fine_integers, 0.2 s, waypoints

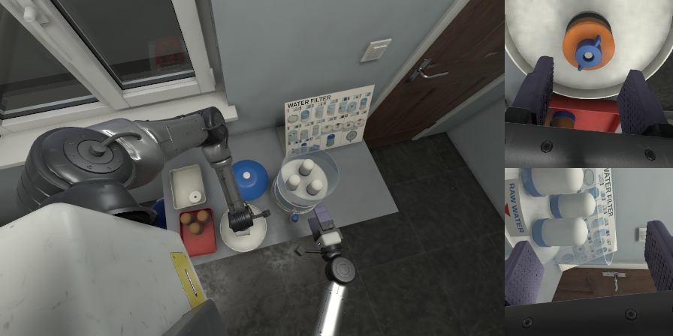R 432 39 1077, 27 94 -19, 5 18 98, 94. L 205 161 893, 0 1 -100, -38 -93 0, 60. Base. Head 60 69. Camera 188 48 1819, 18 31 -93, 87 -50 0
43249,3862,107726,3156,22764,18742,9400,20476,16100,89251,-30785,6006,35,6010,0,0,0,10510,12009

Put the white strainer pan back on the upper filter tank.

43275,3902,107727,3143,22761,18722,9400,20495,16152,88331,-30787,6040,21,6010,4,0,1,10491,12004
